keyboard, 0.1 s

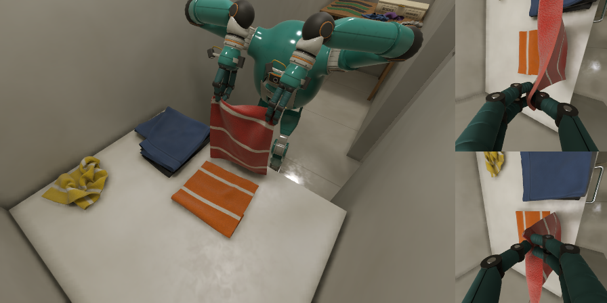R -18 395 571, -26 86 -43, 45 51 74, 0, tips 0 -8 146, 12 7 146, -12 8 146. L 139 384 458, -35 86 -37, 45 50 74, 0, tips 0 4 146, 12 -5 147, -12 -3 146. Base. Camera 1490, 2 76 65, 100 -2 0

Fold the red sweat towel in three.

R> a3 f5 s5 L> a2 f5 s5
